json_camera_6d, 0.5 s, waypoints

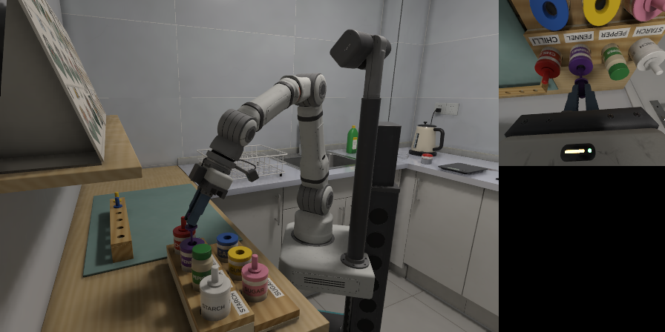R -128 115 642, -45 89 -1, 44 22 -87, 11. Base. Camera 435, 0 -97 -24
{"arm": {"position": [-0.128, 0.115, 0.642], "rotation": [0.778, 0.395, 0.488, 0.438, 0.215, -0.873], "gripper": 0.011}, "base": [0.000, 0.000, 0.000]}

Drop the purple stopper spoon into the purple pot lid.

{"arm": {"position": [-0.128, 0.153, 0.652], "rotation": [0.779, 0.394, 0.488, 0.438, 0.215, -0.873], "gripper": 0.028}, "base": [0.000, 0.000, 0.000]}
